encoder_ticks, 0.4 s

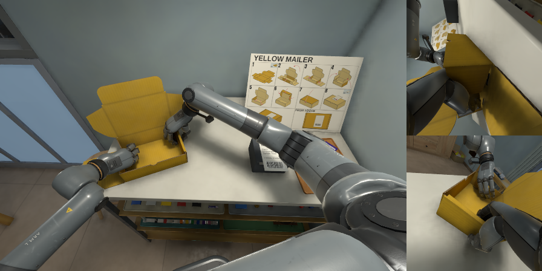R joints 44 33 -41 83 82 -74 -54, 582 -60 25, 1 0 -100, -6 100 0, 15, tips 17 34 121, 25 64 123, 6 66 123, -14 68 120. L joints 7 50 -39 115 27 -24 -47, 570 149 22, 79 6 -61, -9 100 -2, 16, tips 17 -34 121, 25 -68 124, 6 -66 124, -14 -67 121. Torso joints 691. Base. Head -17 50. Camera 123 -23 591, 61 -19 -77, -29 -96 0
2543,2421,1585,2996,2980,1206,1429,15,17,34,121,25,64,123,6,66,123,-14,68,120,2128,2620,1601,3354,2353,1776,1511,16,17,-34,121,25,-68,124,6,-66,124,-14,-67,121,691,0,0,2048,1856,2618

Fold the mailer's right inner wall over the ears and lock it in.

2545,2420,1584,2993,2980,1206,1428,13,16,33,124,25,61,124,6,62,124,-14,60,121,2116,2609,1602,3342,2336,1792,1502,32,17,-20,124,25,-70,124,6,-70,125,-14,-70,121,690,0,0,2048,1857,2617
